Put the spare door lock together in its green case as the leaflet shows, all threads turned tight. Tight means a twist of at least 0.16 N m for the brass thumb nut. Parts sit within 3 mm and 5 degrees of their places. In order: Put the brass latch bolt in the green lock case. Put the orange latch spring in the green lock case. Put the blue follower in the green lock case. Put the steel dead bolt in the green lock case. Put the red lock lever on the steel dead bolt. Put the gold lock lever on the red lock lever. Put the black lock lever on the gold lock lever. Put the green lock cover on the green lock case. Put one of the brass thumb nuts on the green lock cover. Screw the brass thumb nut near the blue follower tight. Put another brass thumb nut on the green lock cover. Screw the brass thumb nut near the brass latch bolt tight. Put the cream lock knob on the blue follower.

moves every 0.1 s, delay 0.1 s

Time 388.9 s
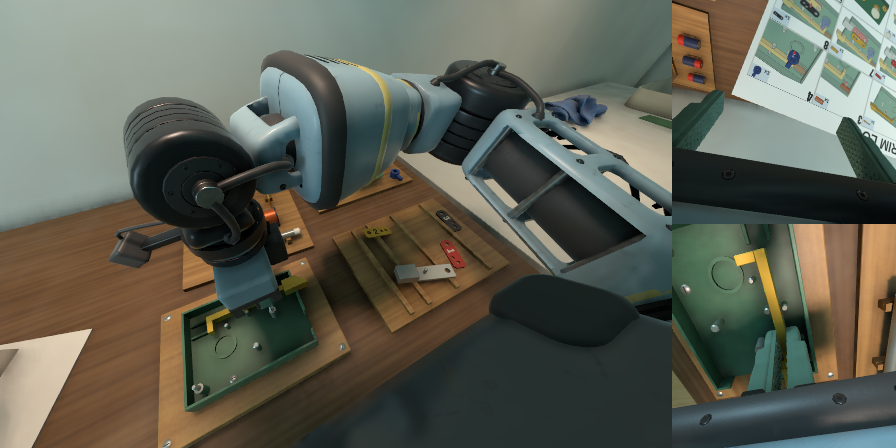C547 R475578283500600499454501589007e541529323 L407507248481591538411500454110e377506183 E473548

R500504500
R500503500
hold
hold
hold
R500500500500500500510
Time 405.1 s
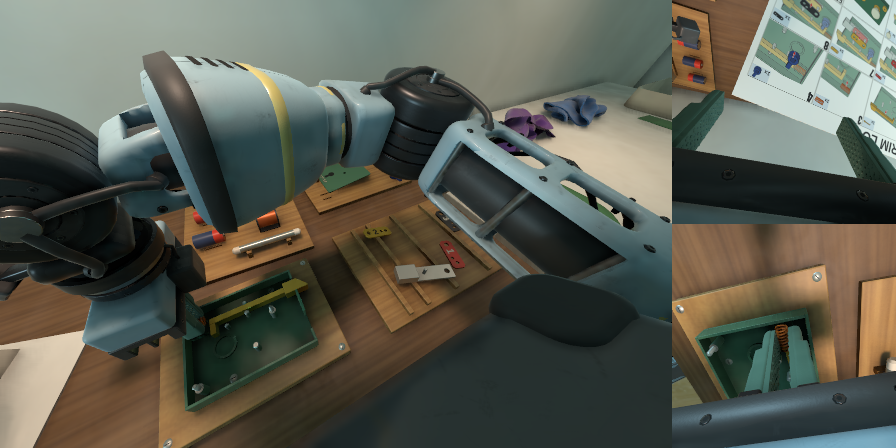C547 R456576273498600496454503589011e522529315 L407508248481591538411500454110e377507183 E473548

R500505500
R500505500
R500505500
R500504500
R500503500
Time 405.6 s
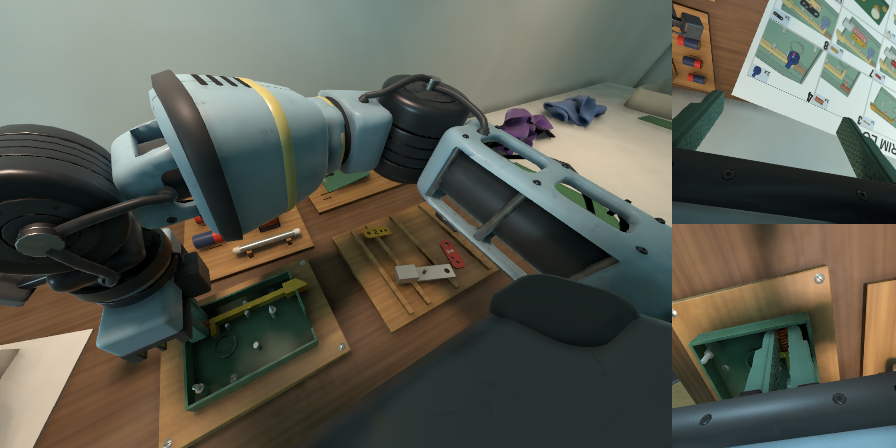C547 R456579273498600496454503589011e522531315 L407508248481591538411500454110e377507183 E473548

R500501500
hold
hold
R500501500500500500510
hold
hold
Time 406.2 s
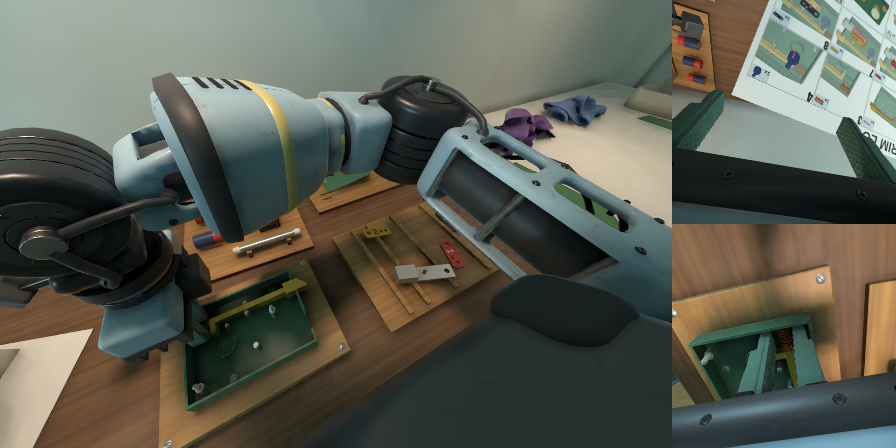C547 R456579273498600496454503589020e522531315 L407508248481591538411500454110e377507183 E473548

hold
R500497501
R500491502
R503483505500502500500
R509477510500505500500
R518477520500510500500
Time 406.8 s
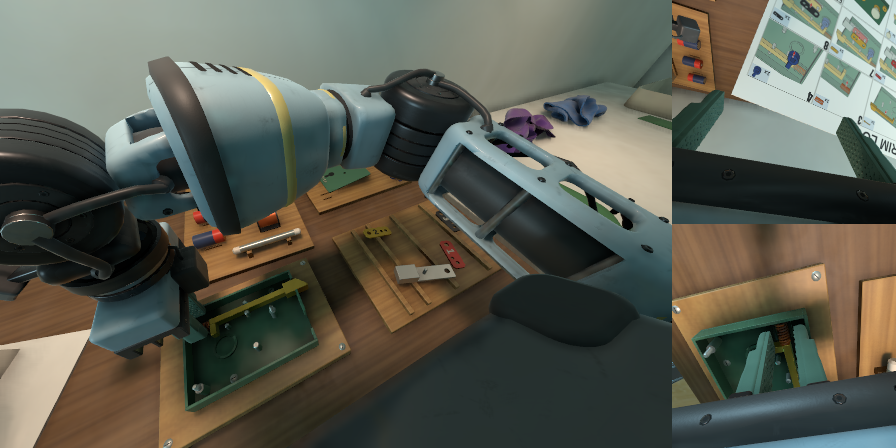C547 R456575273498600496455502589021e523529315 L407508248481591538411500454110e377507183 E473548

R528483532500515499500
R535491539500519499500
R537496540500520499500
R536499540500520499500e546498513
R536500541500520498500
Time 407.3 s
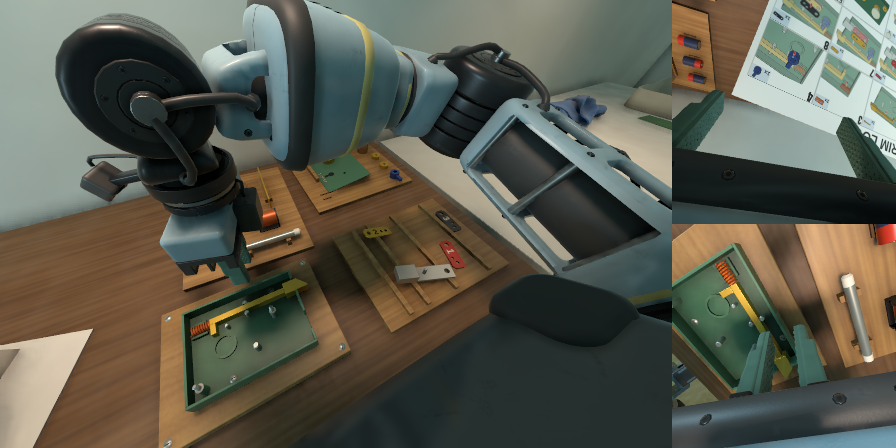C547 R471568290498600497481503598021e541526322 L407508248481591538411500454110e377507182 E473548

R536500541500520498500
R536500541500520499500
R536500540501521499500
R537500540501521499500
R536500541501520499500
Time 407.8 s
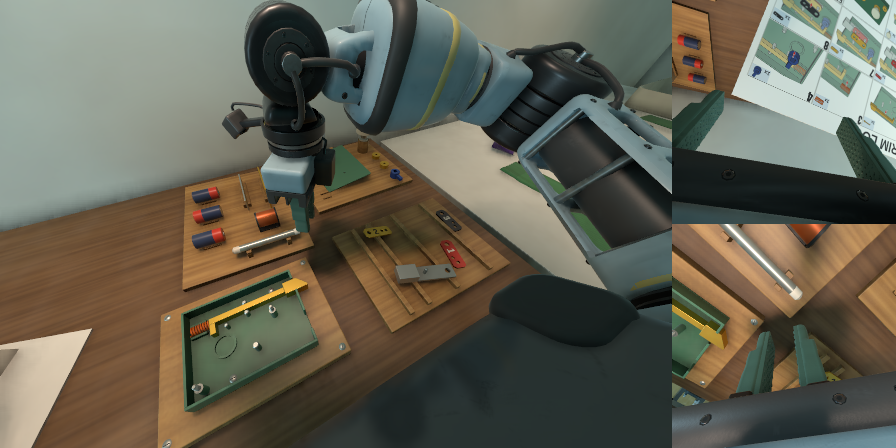C547 R490567312499600497519503598021e565527326 L407507248481591538411500454110e377506183 E473548

R536500541500520499500e535501497
R536500541500520499500e533500494
R536499540501520499500
R536500540501520499500
R536500541501520499500
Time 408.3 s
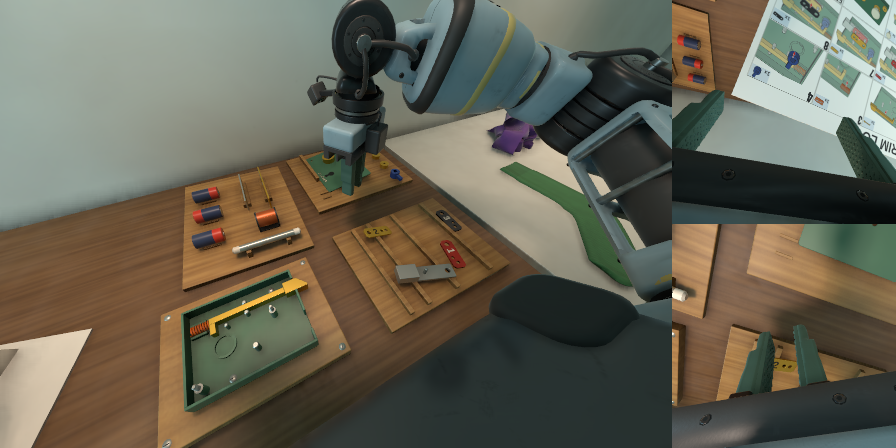C547 R509567334500600498554502584021e583528324 L407508248481591538411500454110e377506183 E473548

R536501540500520499500
R536502540501520499500
R535507539501520500500
R532513536501518500500e513502496
R525518528501514500500e510504496
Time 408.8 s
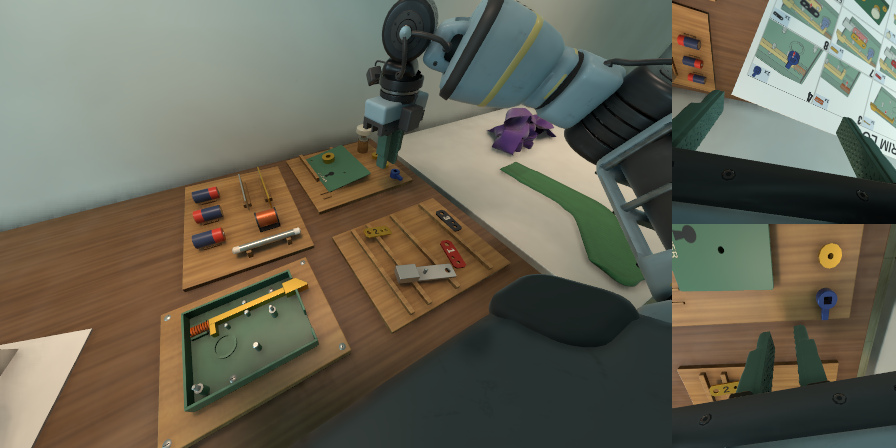C547 R528568356500600499581500559021e594530321 L407507248481591538411500454110e377506183 E473548

R514519517501508499500
R506516507500504499500
R502508502500501500500
hold
hold
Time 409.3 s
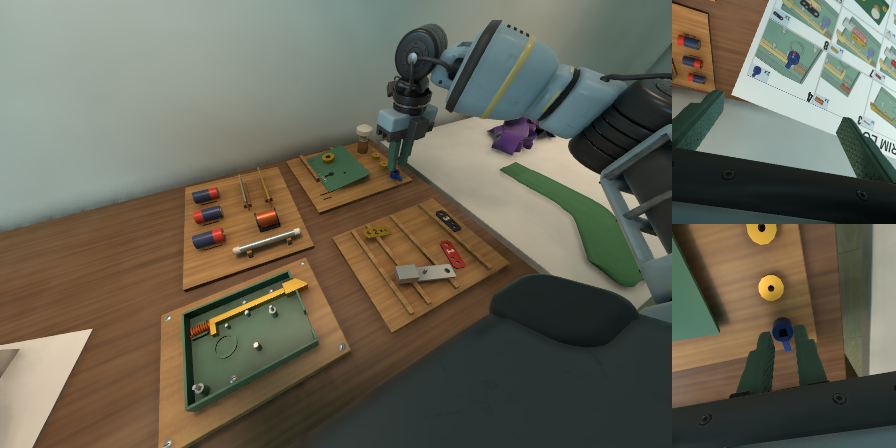C547 R535577365501600499589500546021e597533321 L407508248481591538411500454110e377507183 E473548

R499500500
R499500500500500500512
hold
hold
hold
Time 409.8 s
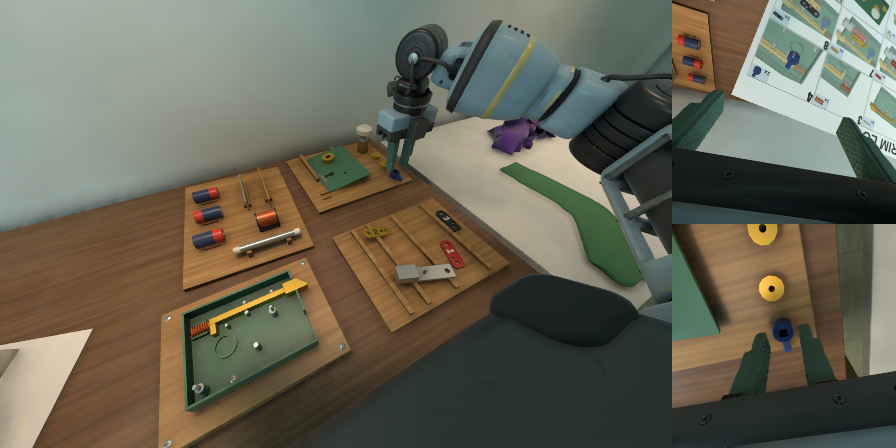C547 R535577365500600499589500546033e597533321 L407508248481591538411500454110e377507183 E473548

R500502499
R499506499
R499509499
R500510499
R500509499500501500500
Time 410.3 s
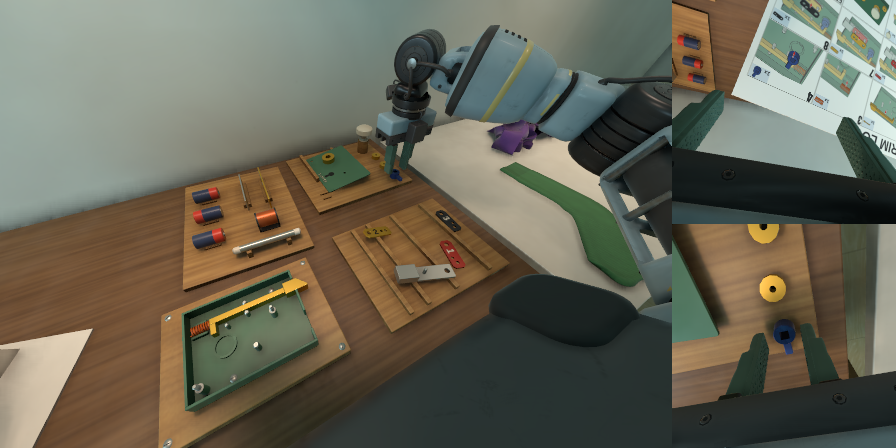C547 R534579364500600499589500546033e597534321 L407508248481591538411500454110e377507183 E473548

R500508500
R500505500
hold
hold
R500500500500500500467
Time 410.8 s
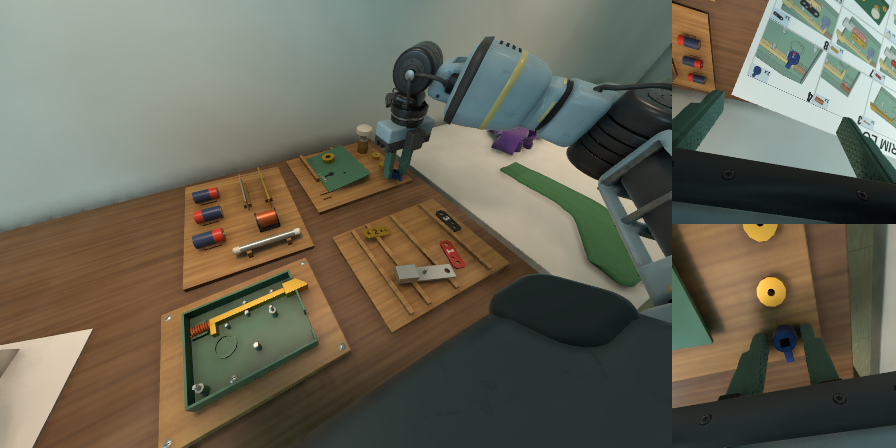C547 R535582364500600499589500546033e597535320 L407508248481591538411500454110e377507183 E473548

hold
hold
hold
R500499500
R500494500
R499486499500499500500
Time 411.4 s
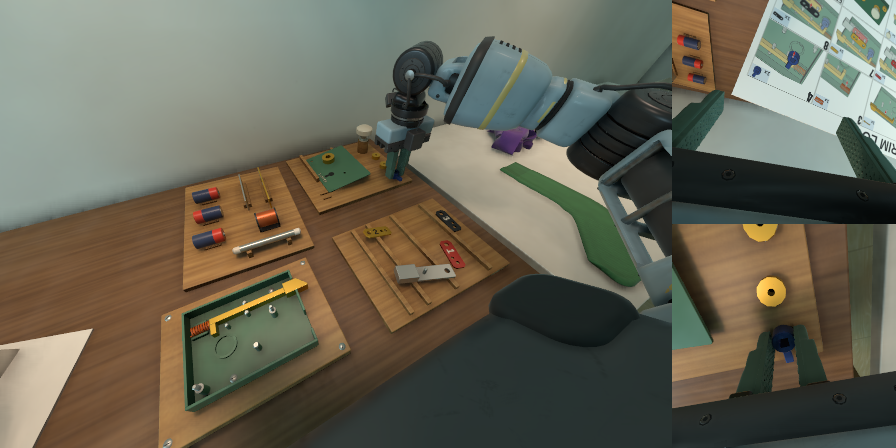C547 R535582364500600499589500546020e597535320 L407508248481591538411500454110e377507183 E473548

R496476496500496500500
R492470490500491500500
R484471478500479500500
R476477468500469500500
R472486462500464500500e491492502 Le500501500
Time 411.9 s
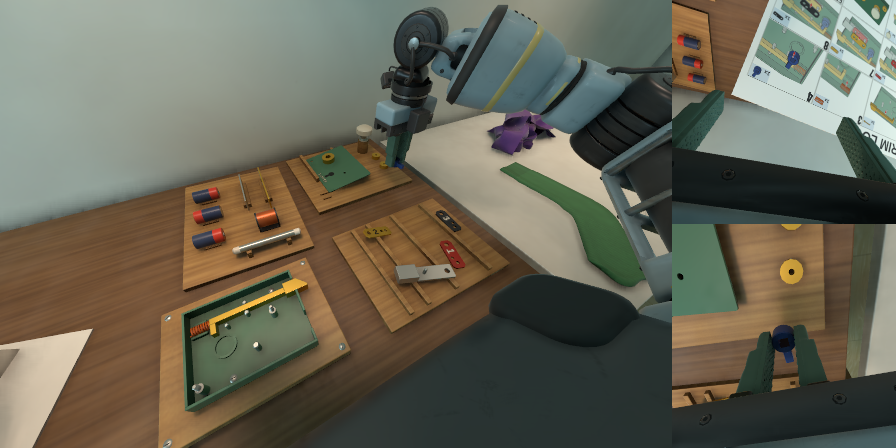C547 R531570359500600500581500559020e595531321 L407508248481591538411500454110e377507183 E473548

R471494461500463500500e489495504
R471498461499463500500e487497504
R470500460499462500500e484497505
R470500460499462500500
R470500460499463500500
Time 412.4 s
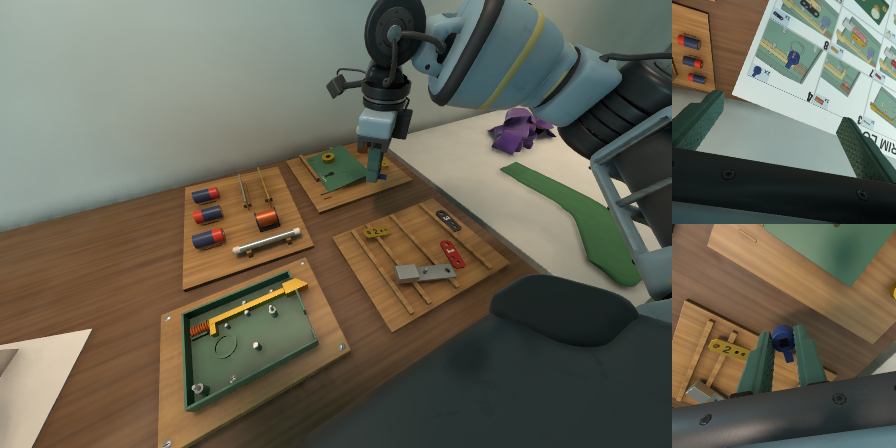C547 R516566338501600500525500597020e589528323 L407508248481591538411500454110e377506183 E473548

R470500461499463501500
R470500461499463501500
R471500461500463500500
R471500461500462500500e468497504
R470500461499462500500e464495502
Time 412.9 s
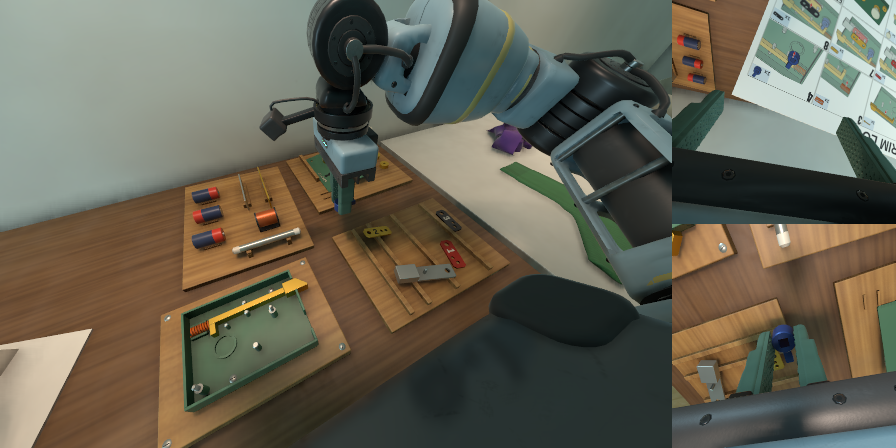C547 R500566317500600500457500590020e575528326 L407508248481591537411500454110e377506183 E473548

R470500461499463500500
R470500460500463501500
R471500460500463501500
R470500460499462501500
R470500461499462500500e460488490 Le500500499
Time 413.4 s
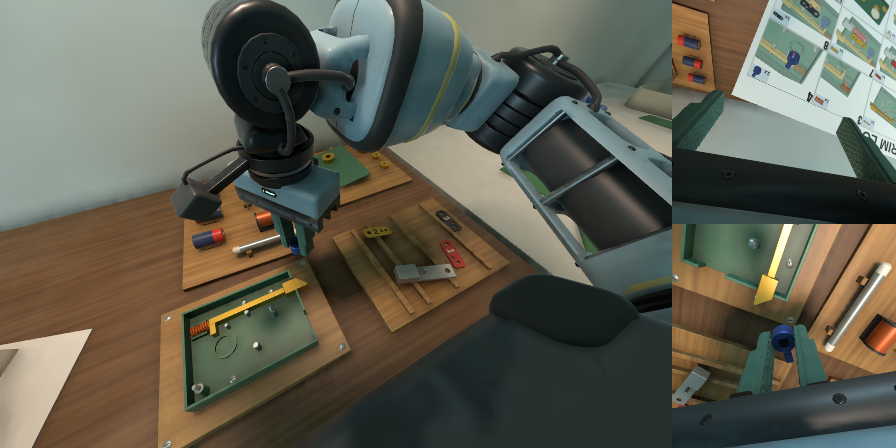C547 R485566295500600500409500541020e554527325 L407508248481591537411500454110e377506183 E473548

R470502461500463500500e461485488
R471503461500463501500e459494486
R472509462500464501500e460506486
R475515467500468500500e464510487
R484519478500479500500e476512491
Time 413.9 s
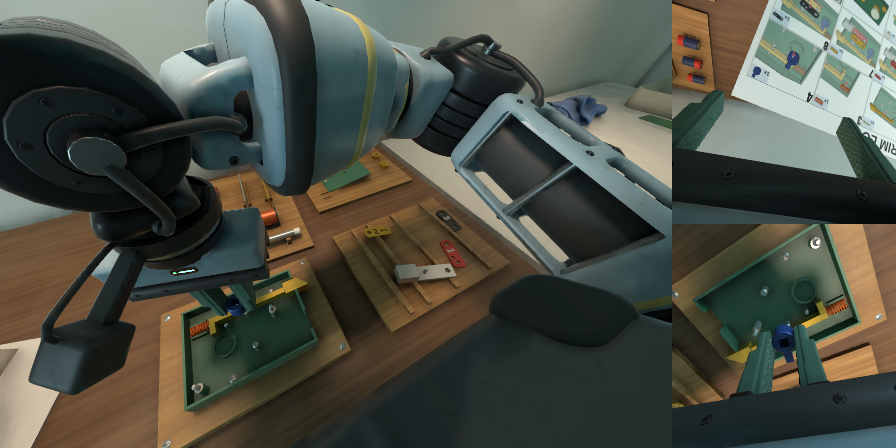C547 R469568274500600499404499473020e532524319 L407507248481591537411500454110e377506182 E473548

R492519490500490500500e491511498
R498512497499497501500
hold
R500499500500500500500
R500500500
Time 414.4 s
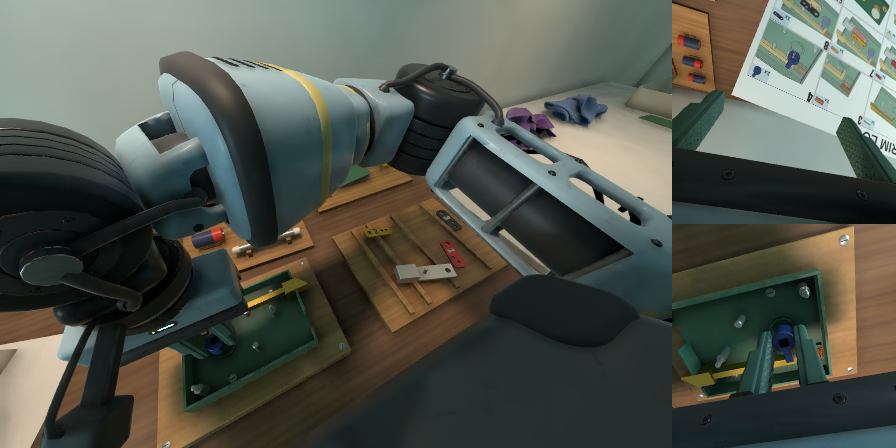C547 R465575267499600498411499454020e525528316 L407507248481591538411500454110e377506182 E473548

hold
R500501501500502500500
R500502501499503499500
R500504501
R500505500
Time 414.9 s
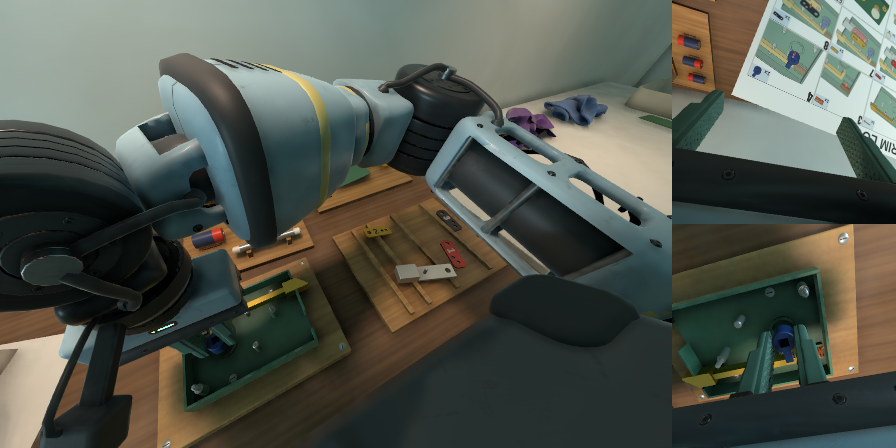C547 R465575268500600498410499455020e525529316 L407507248481591538411500454110e377506182 E473548

R501505500
R501505500
R500504500
R499503500
R499502500
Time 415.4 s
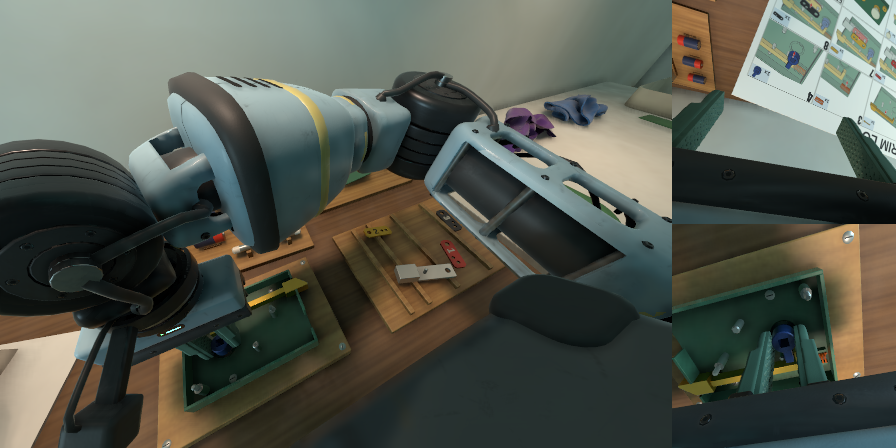C547 R465578268501600498410500456020e525530316 L407507248481591538411500454110e377506182 E473548

R500501500
hold
hold
R500500500500500500510
hold
hold
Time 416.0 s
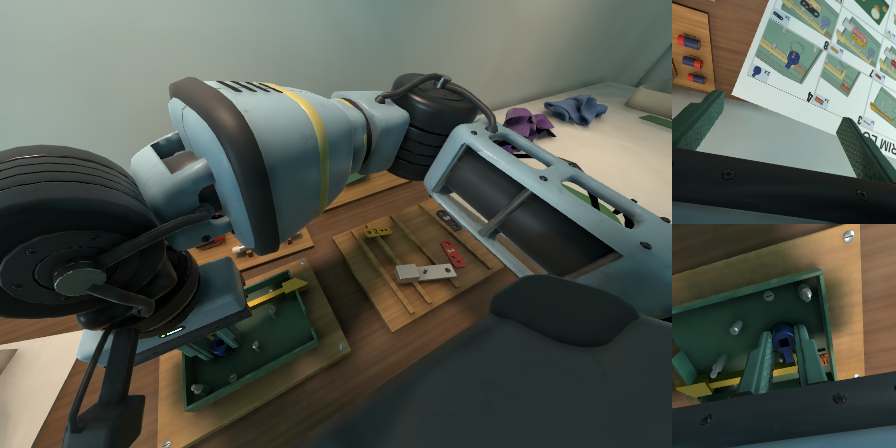C547 R465578268501600498410500456021e525531316 L407507248481591538411500454110e377506182 E473548

hold
R500496500
R500490500
R504483502500498500500
R511478505500494500500
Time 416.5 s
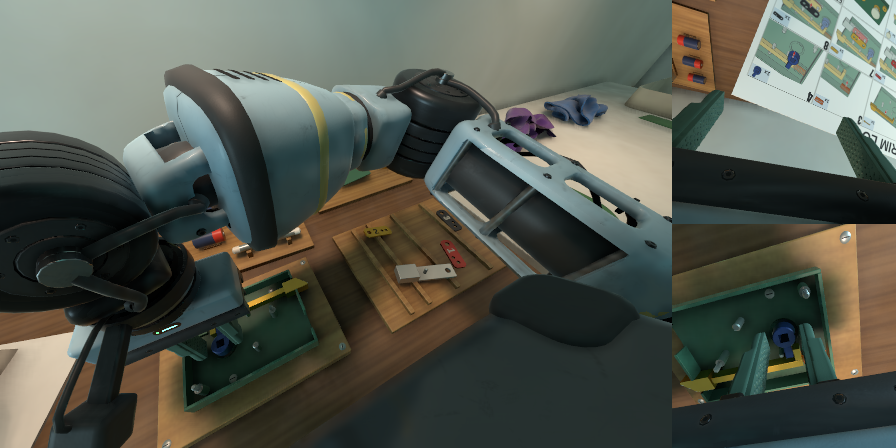C547 R465576268501600498410500456030e525530316 L407507248481591538411500454110e377506182 E473548

R523478510500488501500
R536483515500481501500
R545490519500476500500e544499516
R548496521500475500500e552493514
R549498521500474500500e557495512
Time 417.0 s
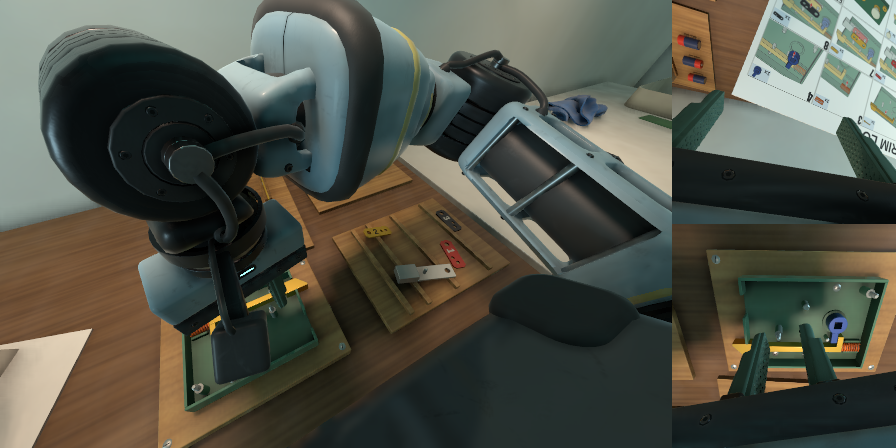C547 R482567275500600498428498430030e539527322 L407508248481591538411500454110e377507182 E473548

R550500520500474500500
R549500520500474500500
R549500520500474499500e557511502
R549501521500474500500e561502494
R549502521500474500500e565502489
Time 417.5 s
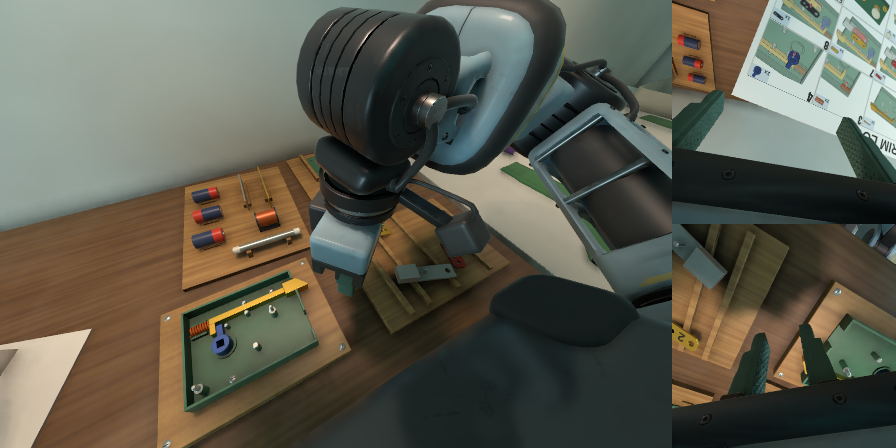C547 R508567287499600498469498405030e569529326 L407507248481591538411500454110e377506182 E473548

R548505520500475500500
R545510518500476500500
R535515514500481499500
R522517509500488499500
R510513504500494500500
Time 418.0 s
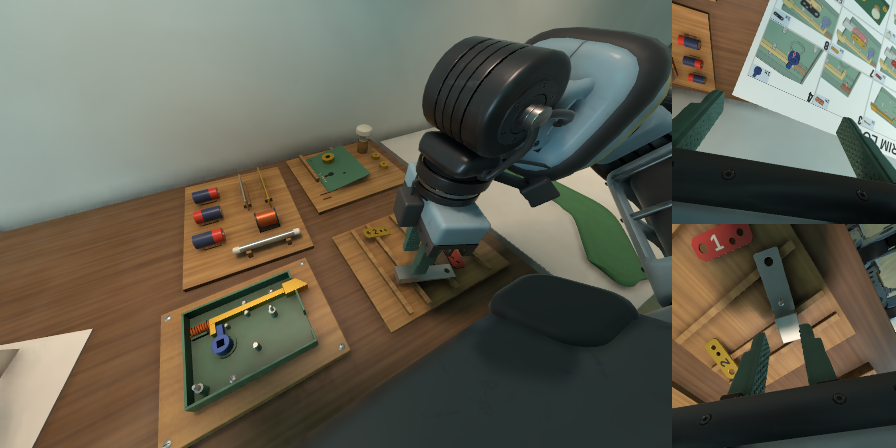C547 R530572296500600497509497400030e600536319 L407508248481591538411500454110e377506182 E473548

R503507502
hold
hold
hold
R500499500500500500518
hold
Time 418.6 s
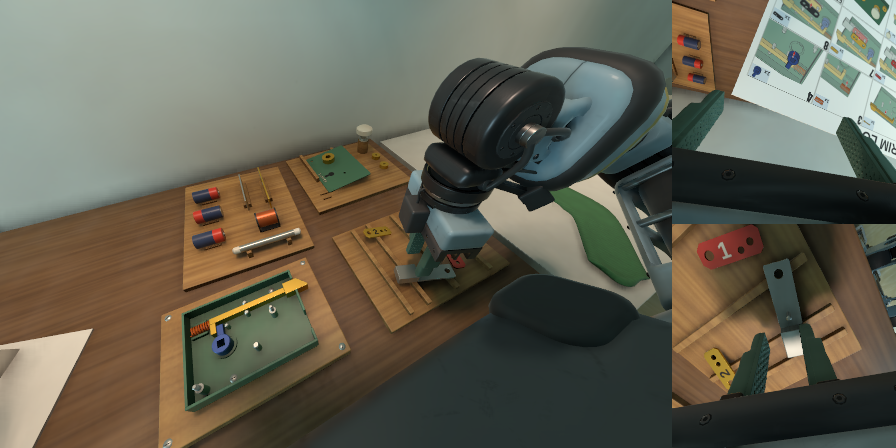C547 R531575297499600497512497401030e604538317 L407508248481591538411500454110e377506182 E473548

hold
hold
R499502500501500499500
R498506499501499499500
R498509499
